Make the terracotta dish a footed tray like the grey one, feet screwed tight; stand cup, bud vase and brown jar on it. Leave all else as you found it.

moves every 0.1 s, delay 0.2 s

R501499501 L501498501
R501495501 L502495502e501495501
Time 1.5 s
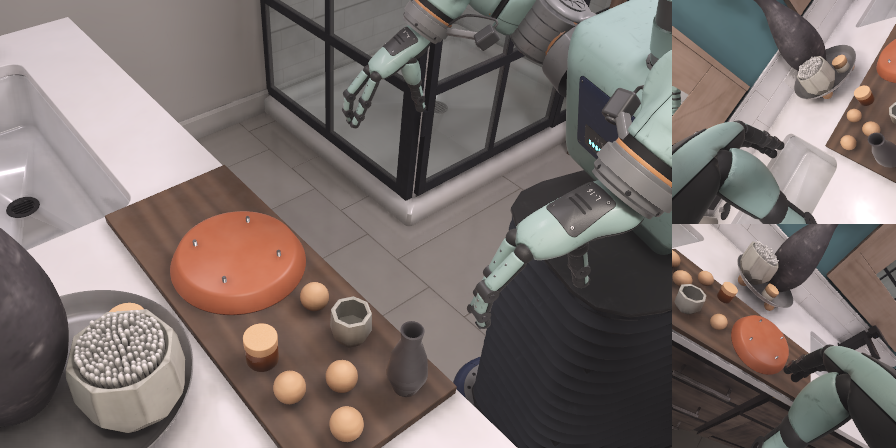C543 R521630446500600500407500464081t513490603i518589604m503590605e525593527 L546609345500600500593500536081t513510603i518411604m503410605e623605324

R502487502500500501500e507485502 L503487502500500501500e505485503
R504478502e511475503 L504477502e506477504
R504473502e511472503 L504472502e504473505
R502475501e509474502 L502475502e503474504
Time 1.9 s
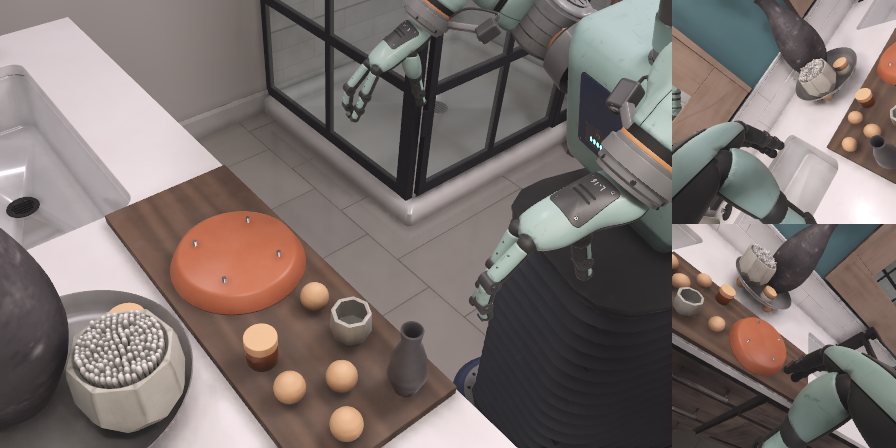C543 R522625446499600500407500464081t513490603i518589604m503590605e528587527 L546603346499600500593501536081t513510603i518411604m503410605e625599325

R500480501e507477502 L500480501e502477504
R499483501e507479502 L499483500e502478503
R498483500e506479501 L498483500e502479503
R499484500e506479501 L499484500e502479503
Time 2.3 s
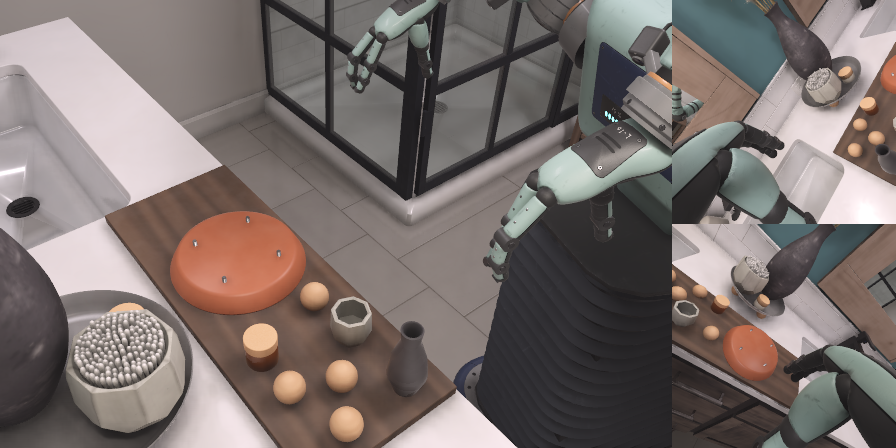C543 R522615446500600500407500464081t513490603i518589604m503590605e533575528 L547594346499600500593500536081t513510603i518411604m503410605e627588327

R500490500e504483500 L499490501e503482502
R500497500e500494500 L499497501
R499500501500500499500 L500500500500500499500
R499500501 L500500500500500499500
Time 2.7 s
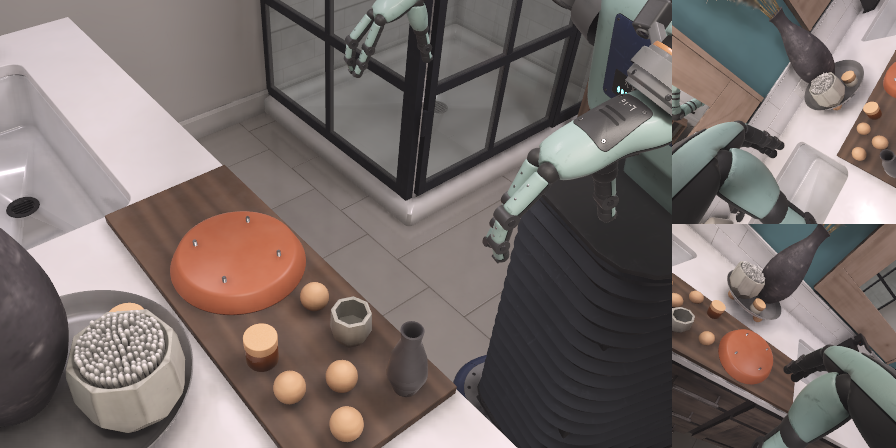C543 R522611446499600500407500464081t513490603i518589604m503590605e534568529 L546590346499600500593501536081t513510603i518411604m503410605e629580328

hold
hold
B501499501
L502497502 B505493505
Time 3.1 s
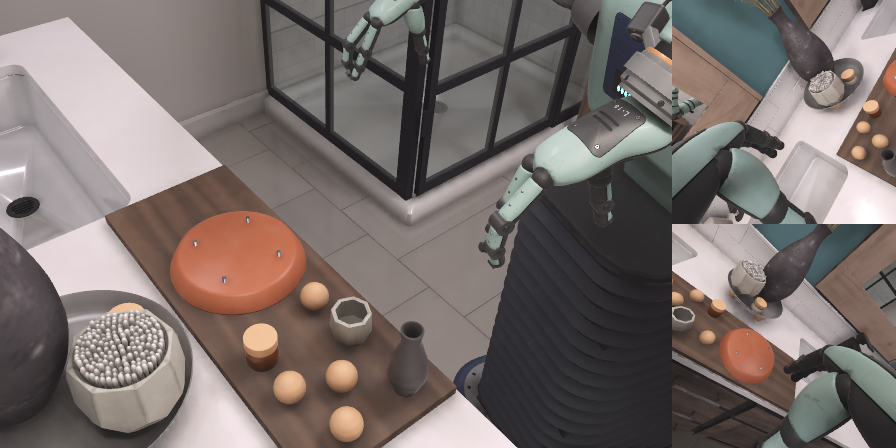C543 R521612445501600500407501464081t513490603i518589604m503590605e534569529 L546590345500600500593500536081t513510603i518411604m503410605e628581328

B512485511
B520476517
B526468522
B531462527
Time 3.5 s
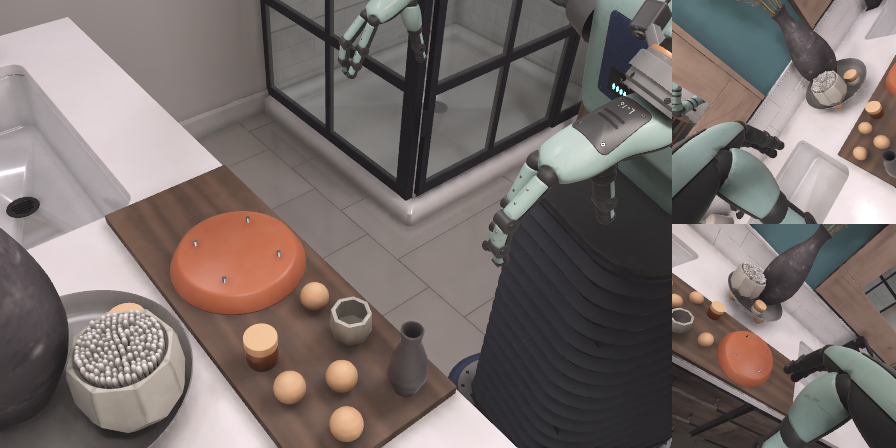C543 R514611446500600501408500461081t513490603i518589604m503590605e525569530 L543590346500600500592500540081t513510603i518411604m503410605e625581332

B536457531
B539453533
B541451535
B541451536
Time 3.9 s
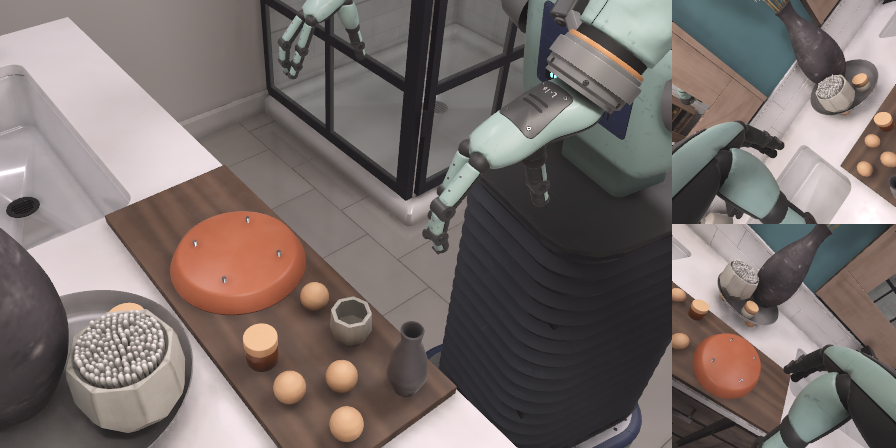C543 R495611446501600500412501453081t513490603i518589604m503590605e498569530 L532590350500600500588500547081t513510603i518411604m503410605e616581343

B540452534
B538455532
B534460529
B528466525
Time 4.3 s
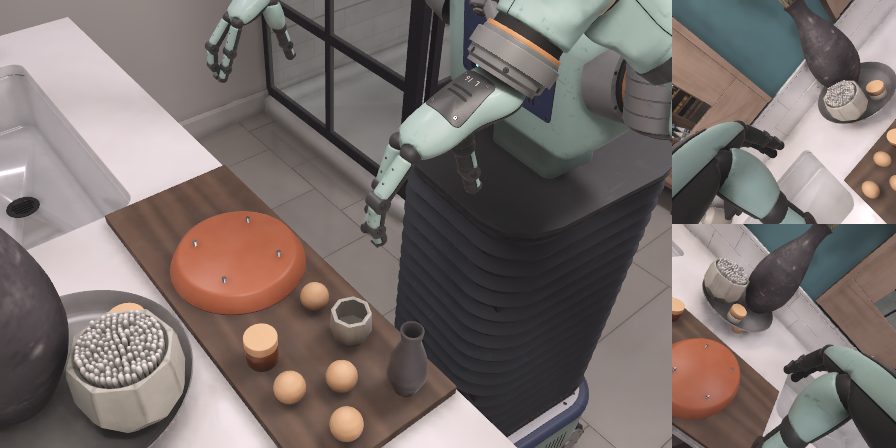C543 R470612444501600500418501443081t513490603i518589604m503590605e467569528 L518590353500600500582500557081t513510603i518411604m503410605e604581354

B522472520
B516480514
B509489507
hold
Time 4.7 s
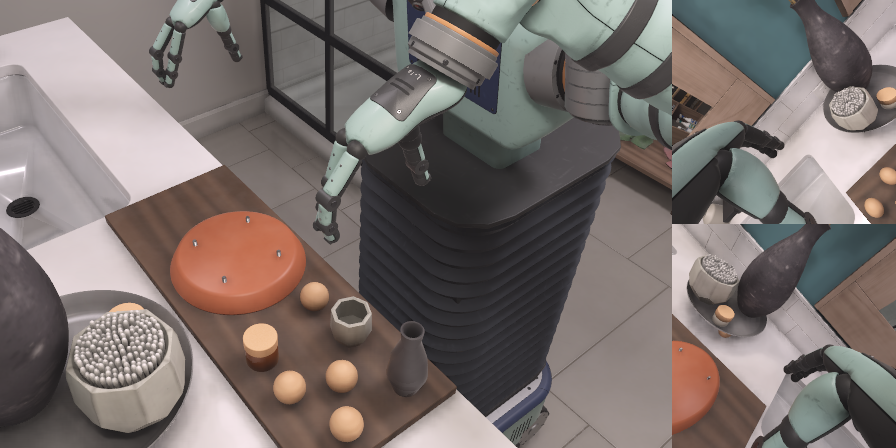C543 R459612443501600500421501439081t513490603i518589604m503590605e448568525 L512590354500600500579500561081t513510603i518411604m503410605e597580360

hold
hold
hold
hold
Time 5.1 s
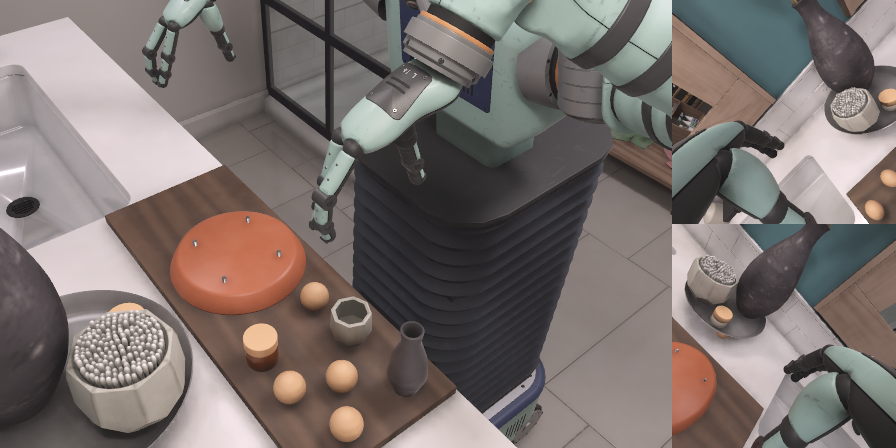C543 R460611442500600501421500439081t513490603i518589604m503590605e447569525 L513590353500600500579500562081t513510603i518411604m503410605e596580361

hold
hold
hold
hold
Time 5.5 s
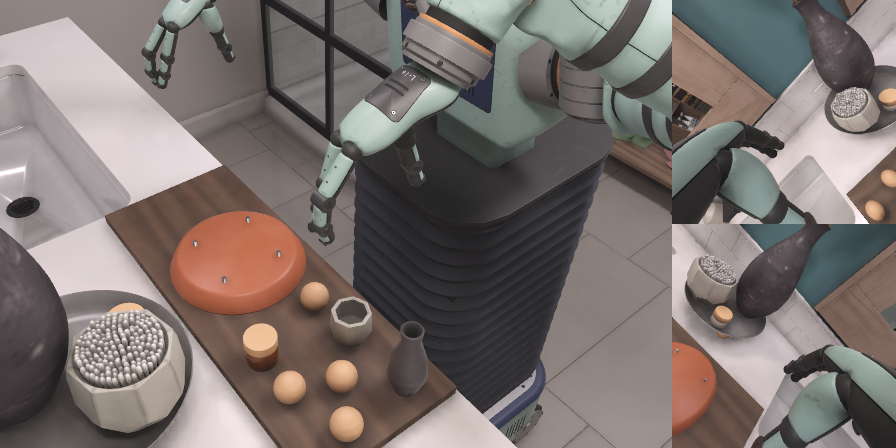C543 R459611442501600501421501439081t513490603i518589604m503590605e447569525 L511590353500600500579500562081t513510603i518411604m503410605e596581361

hold
R499500501499503498500
R498501501497507495500
R497501502495512492500e499502503
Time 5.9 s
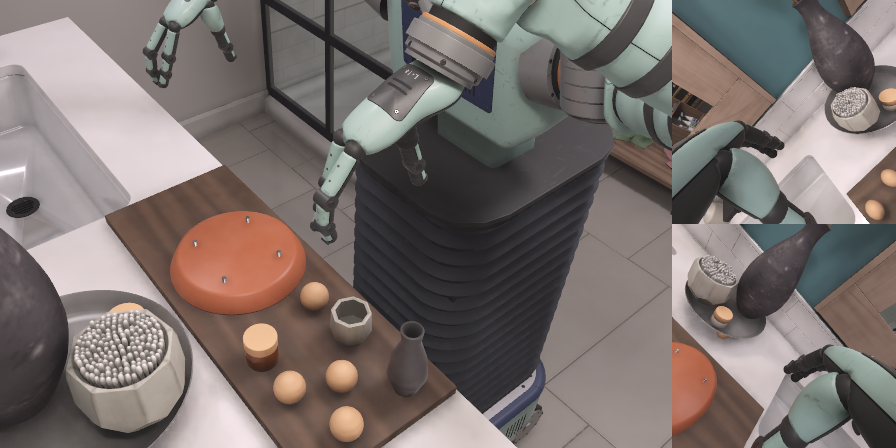C543 R459611442502600500420501440081t513490603i518589604m503590605e447569525 L512590353500600500579500562081t513510603i518411604m503410605e596581361

R495502503494518488500
R494503503492523485500e499503504
R492504502490529482500e499503506
R489503503490535480500e498505506
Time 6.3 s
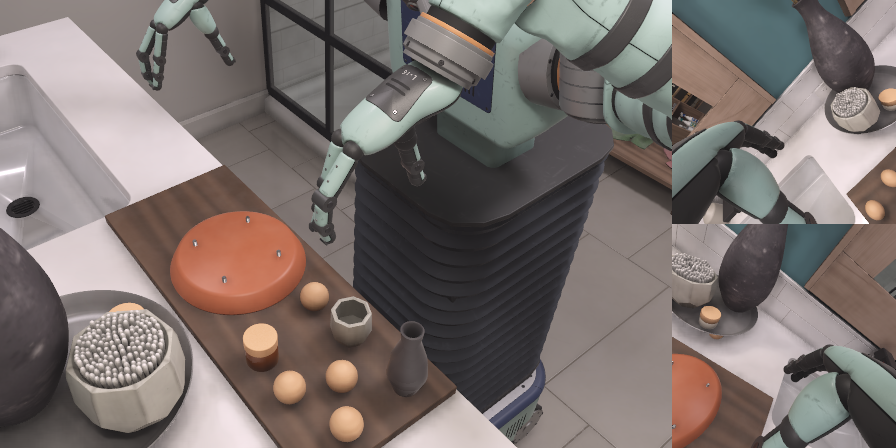C543 R457613442518598488408512462081t513490603i518589604m503590605e446570527 L512590353500600500579500562081t513510603i518411604m503410605e596580361

R486504504490539478500e498506507
R483505505489544476500e498506509
R481505507489550475500e498507509
R479506509490553474500e498507510
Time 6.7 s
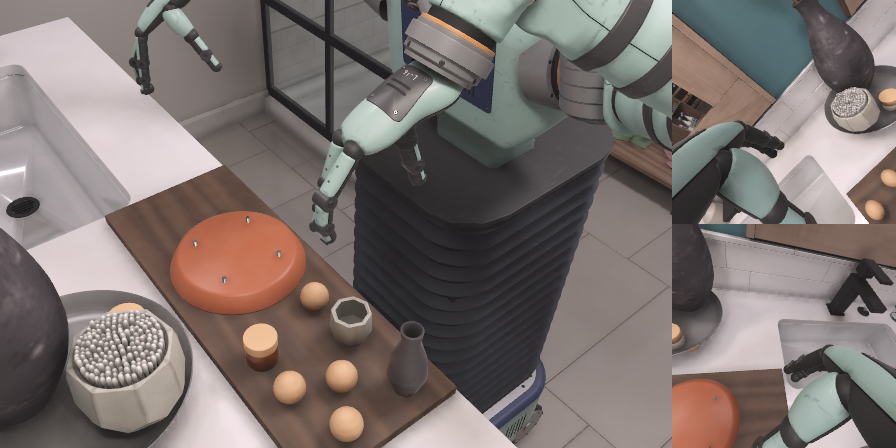C543 R450615442533582452415547522081t513490603i518589604m503590605e446572531 L512590353500600500579500562081t513510603i518411604m503410605e596581361

R477508512491557473500e499506511
R476507514493560473500e499507512
R476508517496561472500e499508511
R477510520497562471500e500506511
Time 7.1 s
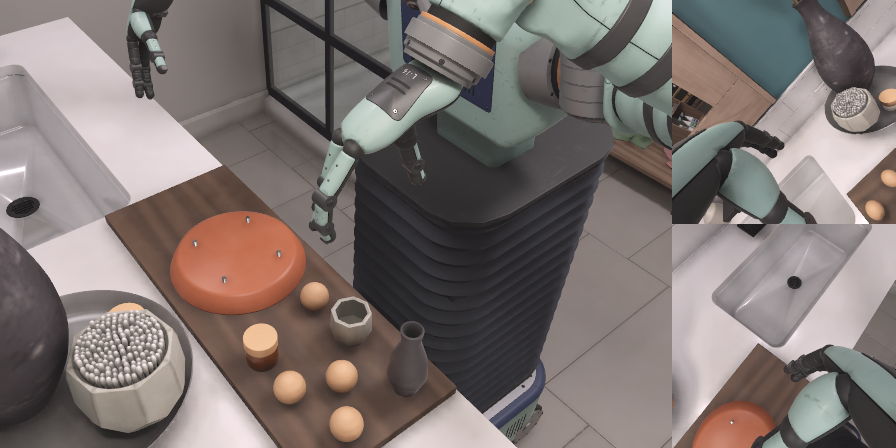C543 R439619446506565424485576563081t513490603i518589604m503590605e445575536 L512590354500600500579500562081t513510603i518411604m503410605e596580361

R479510522499562471500e500507512
R482509524502562471500e500507510
R486509524504560472500e500507509
R489508523505558472500e500507509
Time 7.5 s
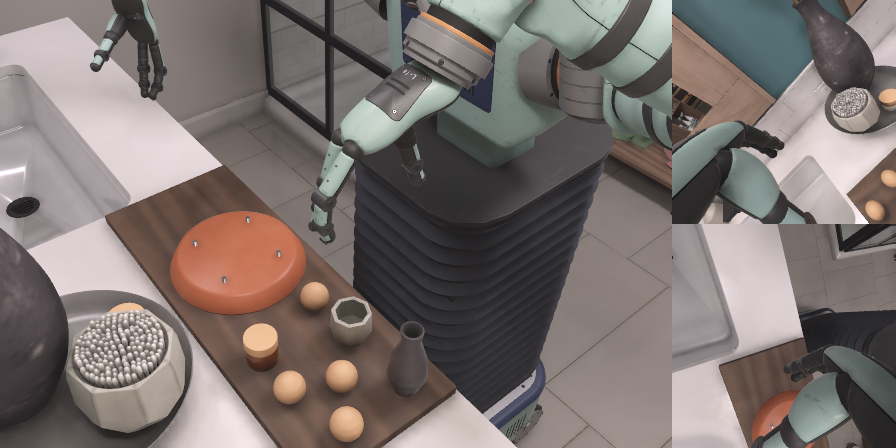C543 R428624456467572439570562535081t513490603i518589604m503590605e445578542 L512590354500600500579500562081t513510603i518411604m503410605e596581361

R491506521505554472500e501505509
R493505519506550473500e501505508
R495503517506546475500e501504507
R497501515506541477500
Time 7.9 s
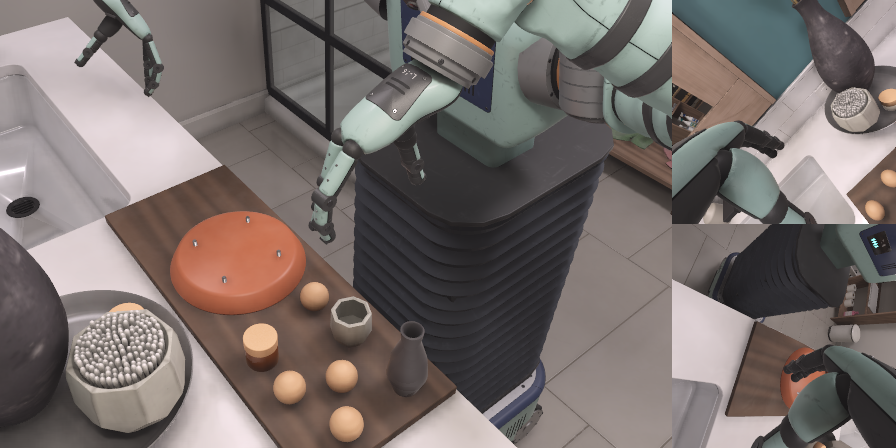C543 R424627465464589472593530477081t513490603i518589604m503590605e446581547 L512590354500600500579500562081t513510603i518411604m503410605e596581361

R498500512506536479500
R498499510505530481500
R498498507504524484500
R499498505503518488500
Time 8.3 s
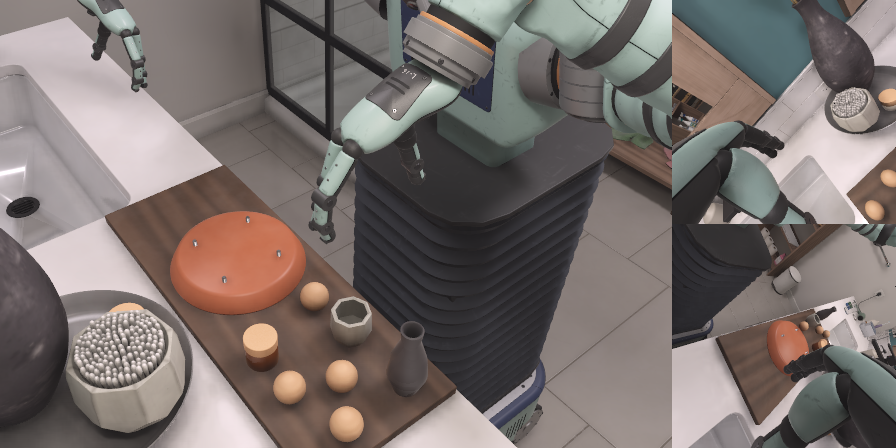C543 R423628472490599496568504427081t513490603i518589604m503590605e447582551 L512590354500600500579500562081t513510603i518411604m503410605e596580361

R500498504502513492500
R501498503501507496500
hold
hold
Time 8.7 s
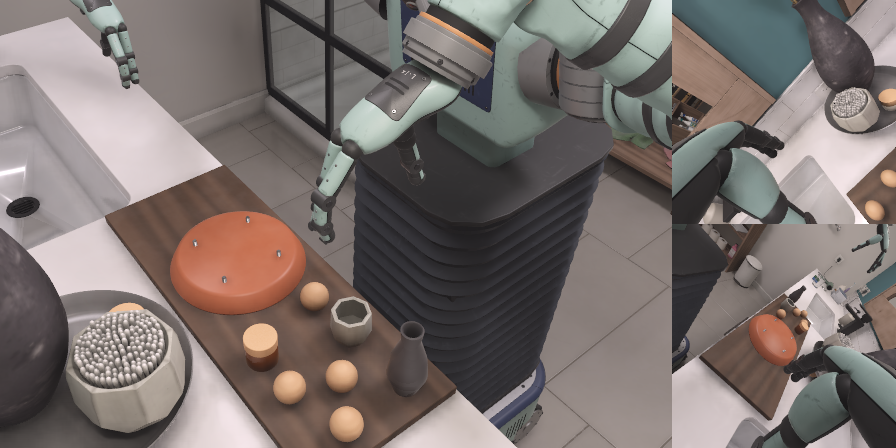C543 R423628473500600500556500417081t513490603i518589604m503590605e447583552 L512590354500600500579500562081t513510603i518411604m503410605e596580361

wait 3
R502497501
hold
hold
L501500502m500501500
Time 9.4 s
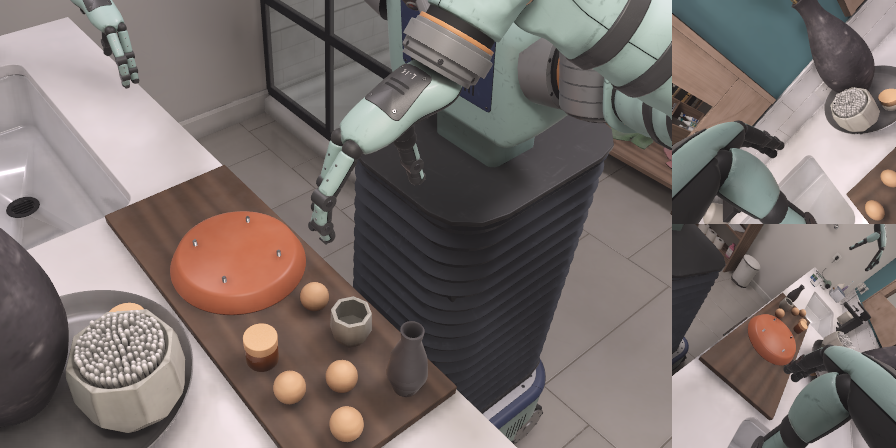C543 R423628473500600500556500417081t513490603i518589604m503590605e447583552 L512590354500600500579500562081t513510603i518411604m503410605e596580361

L499509507t500494501i500506501m500506500
L497518513500501500500t500489501i500511501m500512500
L495528520500502500500t500488501i500513501m500512500
L493536526t500488500i500511500m500512500
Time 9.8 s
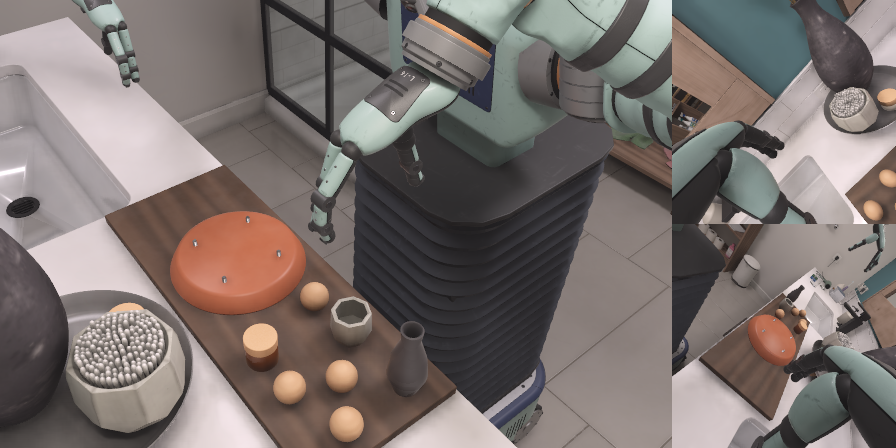C543 R423628473500600500556500417081t513490603i518589604m503590605e447583552 L511595356500600500579500561075t513505604i518418606m503417605e596582360

L493541529500502500500t500492500i500504500m500502500
L492542530t500499500i500500499m500501500
L492543530501502500500t500497500i500501500m500501500
L492544530501503500500t500485499i500509500m500506500
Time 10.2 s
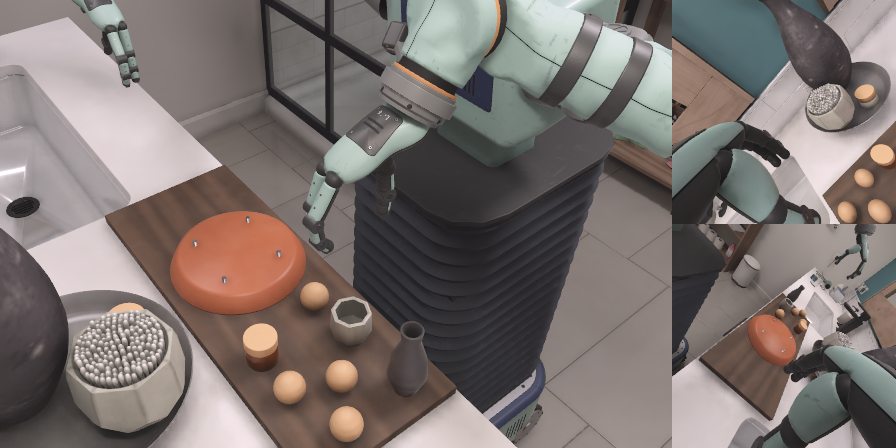C543 R423628473500600500556500417081t513490603i518589604m503590605e447583552 L508610367500600500580500559055t513494605i518427606m504425605e595586359

L492543530t500499500i500502500m500502500
L492543530500502501500t500495500i500505500m500504500
L492542530500503501500t500506500i500497500m500499500
L493542530m500499500
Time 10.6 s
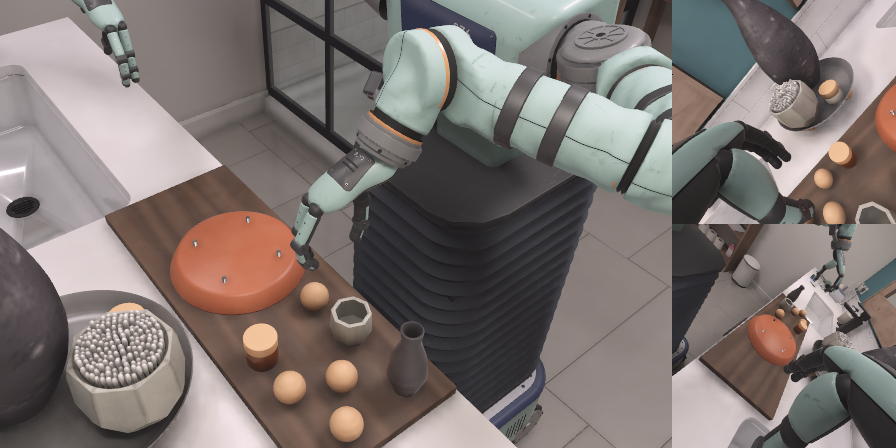C543 R423628473500600500556500417081t513490603i518589604m503590605e447583552 L503630380500600500582500557046t513488605i518431605m504428605e587594356

L493540527500502500500m500499500
L494535524500502500500
L496526519
L498517513500501500500t500501500
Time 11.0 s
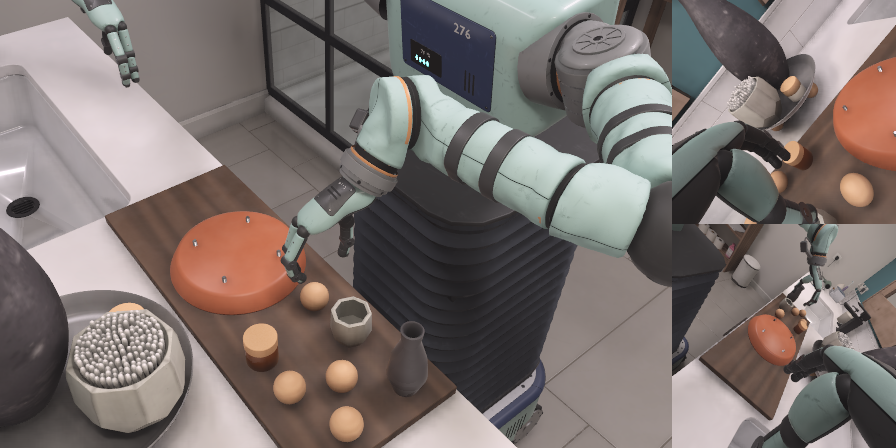C543 R423628473500600500556500417081t513490603i518589604m503590605e447583552 L499649392500600500584500554051t513492605i518429605m504428605e575604356

L499508507
hold
hold
L502499500
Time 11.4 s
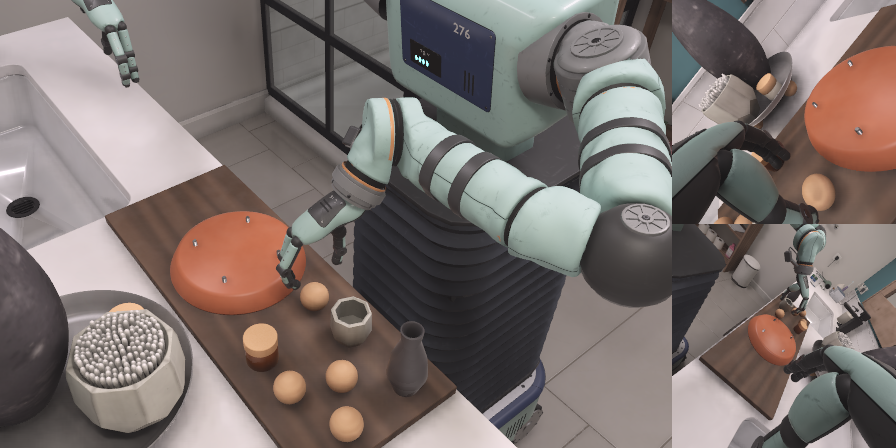C543 R423628474500600500556500417081t513490603i518589604m503590605e447583552 L498656397500600500585500553052t513493605i518429605m504428605e571608357

L501500500
L501507500
L501514499
L500518499
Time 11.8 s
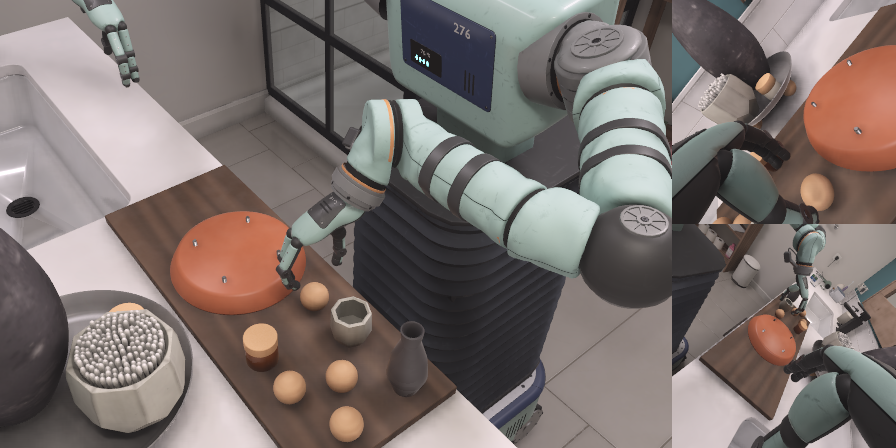C543 R423628474500600500556500417081t513490603i518589604m503590605e447583552 L498658397500600500585500553052t513493605i518429605m504428605e571609357

L501519499t500497500i500502500m500503500
L501516499t500492500i500508500m500508500
L501512500t500488500i500512500m500512500
L501507501t500496500i500502500m500501500
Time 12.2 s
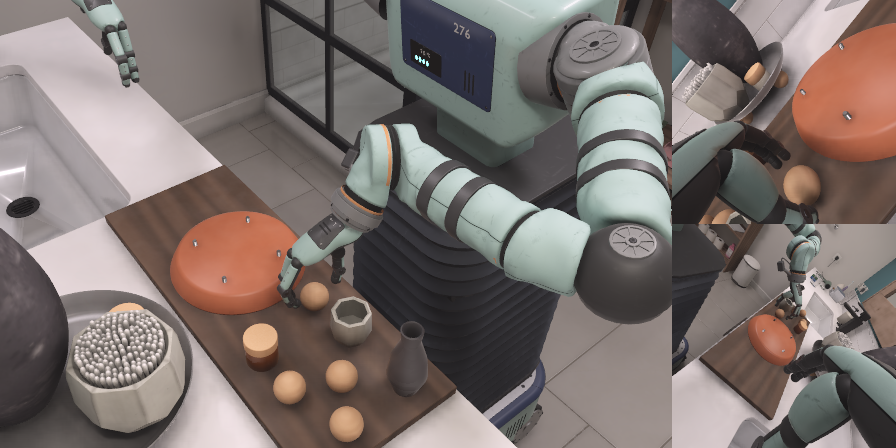C543 R423628473500600500556500417081t513490603i518589604m503590605e447583552 L498667397500600500585500553042t513488605i518433606m504433605e572615357

Lt501485497i500509498m500505498
Lt500502500i500501500m500504500
Lt501490498i500510498m500506499
Lt502477493i499518495m500508498
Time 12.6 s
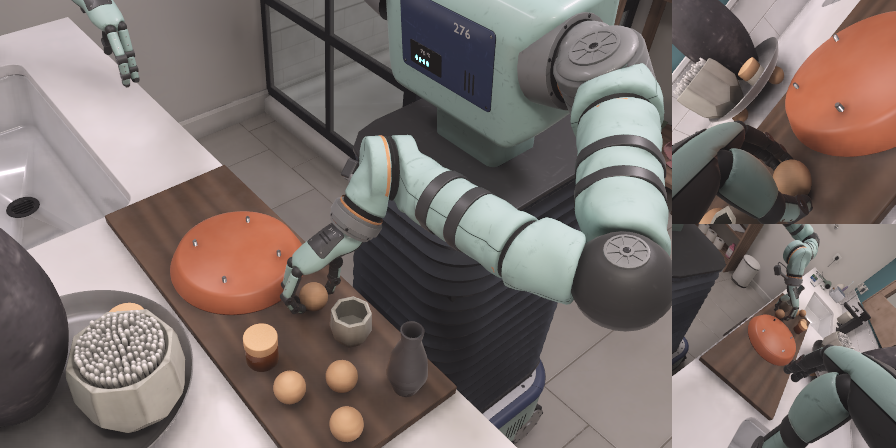C543 R423628474500600500556500417081t513490603i518589604m503590605e447583552 L498668397500600500585500553033t513483604i518437605m504438605e572617357

Lt503466487i499522493m500509497
hold
Li499522493m500510497
L502497500t503470489
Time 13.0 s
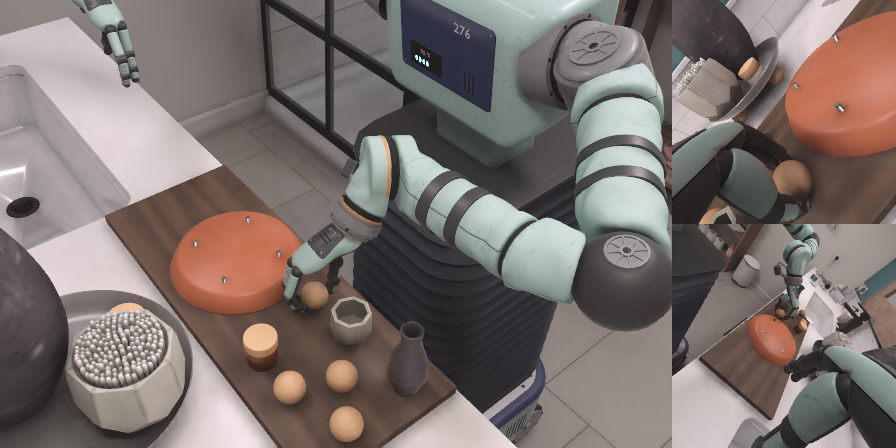C543 R423628473500600500556500417081t513490603i518589604m503590605e447583552 L498668397500600500585500553029t512481604i518439605m503440605e572617357

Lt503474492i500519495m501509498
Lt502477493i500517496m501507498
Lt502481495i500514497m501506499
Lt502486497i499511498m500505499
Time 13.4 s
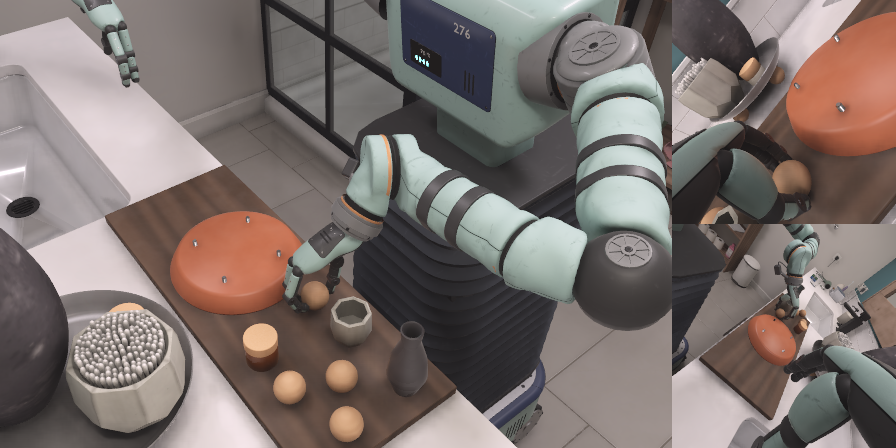C543 R423628473500600500556500417081t513490603i518589604m503590605e447583552 L498668397500600500585500553030t512482604i518439605m503440605e572617357

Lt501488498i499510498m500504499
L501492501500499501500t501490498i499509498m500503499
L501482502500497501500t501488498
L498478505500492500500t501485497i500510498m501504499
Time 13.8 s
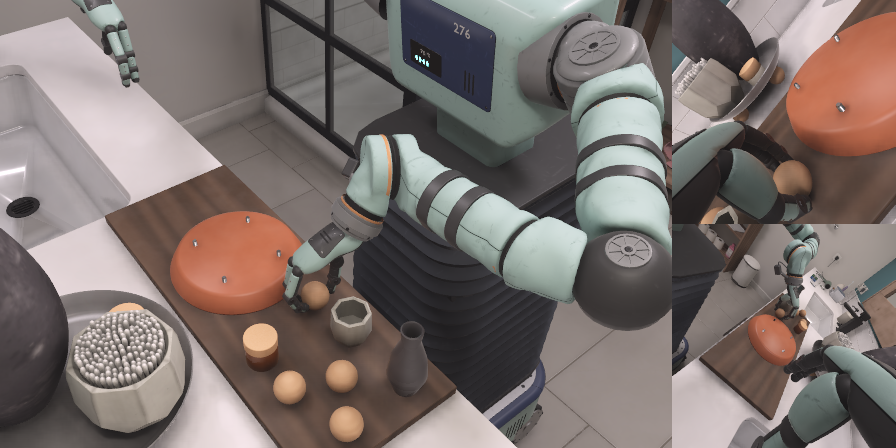C543 R423628473500600500556500417081t513490603i518589604m503590605e447583552 L498667397500600500584500554031t513483604i517439605m503440605e572616357

L495480509500486499500t502481495i500512497m501505498
L492484512500483500500i500513497
L490488514500482500500
L490491514500482500500t502481495m500505499
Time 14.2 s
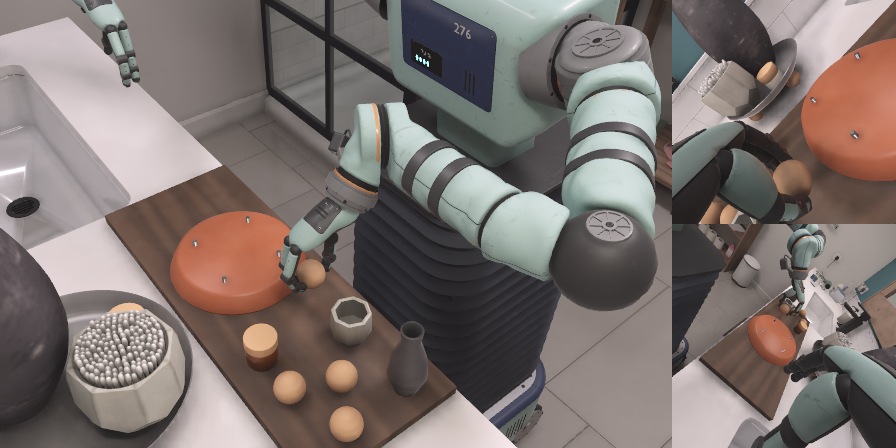C543 R423628473500600500556500417081t513490603i518589604m503590605e447583552 L495659400500600500573500568030t512482604i518439605m504440605e562609359

L491491514500481500500
L491491514500481500500
L491492516500482500500e467464526
L492493517500483500500e468433540
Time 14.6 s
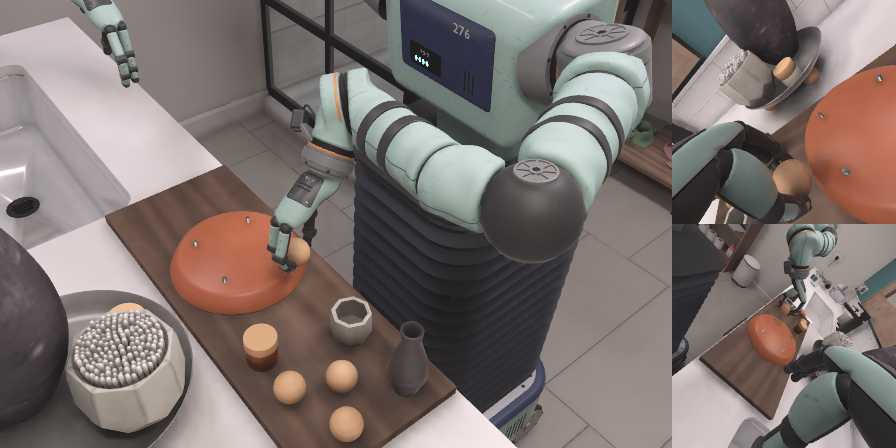C543 R423628474500600500556500417081t513490603i518589604m503590605e447583552 L490655407500600500548500588030t512482604i518439605m504440605e546599367

L493492514500483500500t502482496e474416555
L493490509500485501500e484433553
L495491505500490501500e492462537
L498495502500494500500t502484496i499512497e495483521
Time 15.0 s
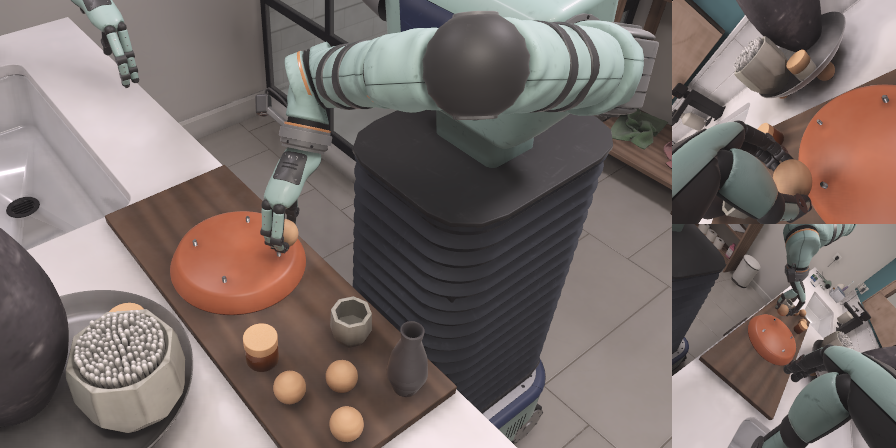C543 R423628474500600500556500417081t513490603i518589604m503590605e447583552 L486653412500600500527500596030t512482604i518439605m504440605e534569388

L500497500e498494508
Lt502485497i499511498m500504499
hold
Lt502484496
